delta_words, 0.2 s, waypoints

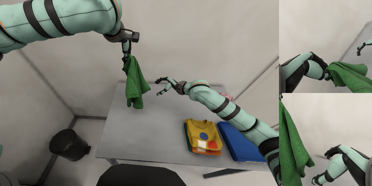R 98 391 406, -76 64 10, 1 -14 99, 68, tips 13 -1 104, 17 80 105, 4 79 105. L -51 210 400, 1 100 9, -21 9 -97, 0, tips 13 -32 105, 16 -46 105, 3 -42 106. Base. Camera 672, 0 73 68, 100 0 0

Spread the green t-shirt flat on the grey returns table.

R right 7 up 1 near 1 tipleft 1 close 1t500500500i500500500m500500500 L right 0t502480492i500511496m502508496
